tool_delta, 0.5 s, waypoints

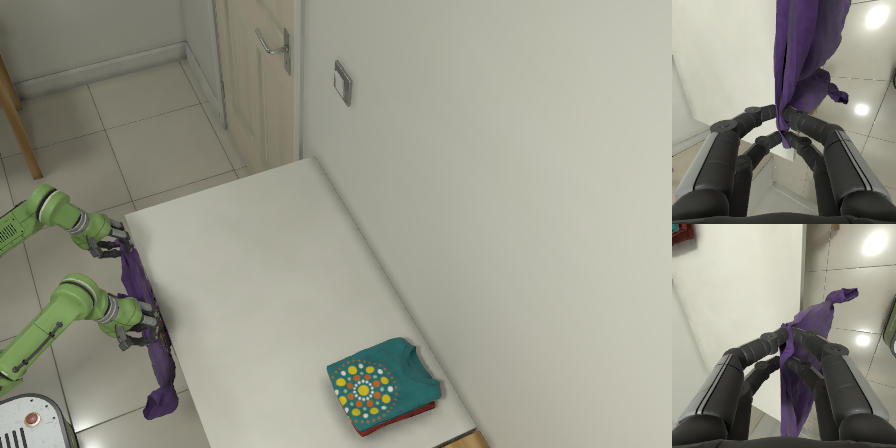R -356 1502 829, 43 88 20, -80 47 -38, 0, tips 20 -1 145, 18 11 150, -18 6 148, -18 -9 148. L -464 1503 1059, 42 88 20, -80 47 -38, 0, tips 18 2 147, 18 -14 146, -18 -8 148, -18 7 148. Base. Camera 1658, 4 79 61, 100 -5 0

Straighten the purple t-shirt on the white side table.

R501500501500500500500t498526483i500452464m500456465r500542469 L499500501500500500500t501471480i500542473m500545466r500455465 B500500500
